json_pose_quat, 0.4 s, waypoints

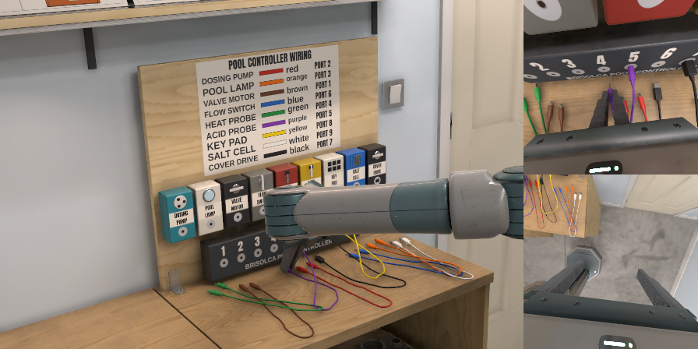R 424 -378 560, 0 0 -100, 0 -100 0, 128. L 784 267 18, 50 3 -87, 6 -100 0, 11. Base. Camera -643 1184 783, 82 -49 -29, -53 -85 -5
{"right": {"position": [0.424, -0.378, 0.560], "rotation": [0.001, -1.000, 0.001, 0.001], "gripper": 0.128}, "left": {"position": [0.784, 0.267, 0.018], "rotation": [0.010, -0.965, -0.031, -0.259], "gripper": 0.011}, "base": [0.000, 0.000, 0.000]}

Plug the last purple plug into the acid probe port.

{"left": {"position": [0.760, 0.259, 0.069], "gripper": 0.000}}
